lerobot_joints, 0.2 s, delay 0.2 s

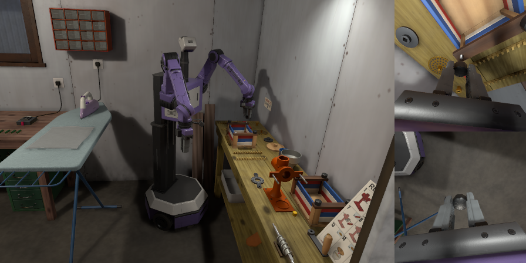R joints 169 18 -46 111 10 -57 98, 334 -546 165, 0 0 -100, 80 -60 0, 25. L joints 157 -10 11 107 5 -57 112, 485 183 158, 5 21 -98, -97 25 0, 25. Torso joints 657. Base. Camera 873 -1642 760, -37 85 -38, 91 41 4
{"right_j1.pos": 168.7, "right_j2.pos": 17.5, "right_j3.pos": -45.6, "right_j4.pos": 111.0, "right_j5.pos": 10.0, "right_j6.pos": -56.9, "right_j7.pos": 97.6, "right_grip.pos": 27, "left_j1.pos": 156.7, "left_j2.pos": -10.2, "left_j3.pos": 11.2, "left_j4.pos": 106.8, "left_j5.pos": 4.7, "left_j6.pos": -57.1, "left_j7.pos": 112.1, "left_grip.pos": 27, "t1.pos": 656.7, "forward.pos": 0.0, "left.pos": 0.0, "turn_left.pos": 0.0}

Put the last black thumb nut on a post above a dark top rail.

{"right_j1.pos": 168.7, "right_j2.pos": 17.5, "right_j3.pos": -45.6, "right_j4.pos": 111.0, "right_j5.pos": 10.0, "right_j6.pos": -56.9, "right_j7.pos": 97.6, "right_grip.pos": 0, "left_j1.pos": 154.0, "left_j2.pos": -11.2, "left_j3.pos": 10.5, "left_j4.pos": 107.5, "left_j5.pos": 3.6, "left_j6.pos": -52.9, "left_j7.pos": 111.3, "left_grip.pos": 0, "t1.pos": 656.7, "forward.pos": 0.0, "left.pos": 0.0, "turn_left.pos": 0.0}
